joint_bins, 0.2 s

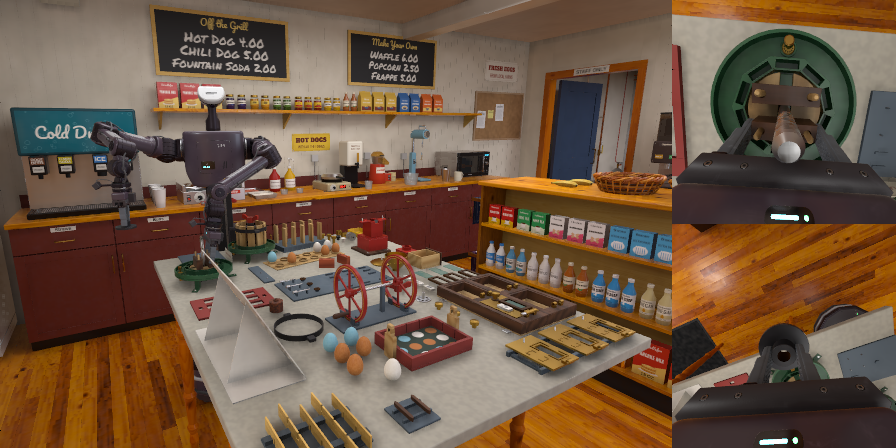R joints 116 49 -124 85 -78 17 -145, 537 -341 282, 0 0 -100, -100 3 0, 33. L joints 87 6 -118 77 -51 3 -93, 496 -44 98, 5 -19 -98, -97 -25 0, 83. Torso joints 856. Base. Camera 2260 65 621, -95 24 -22, 25 97 -1

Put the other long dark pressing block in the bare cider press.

128 128 128 128 128 128 128 0 128 128 128 128 128 128 128 215 128 128 128 128
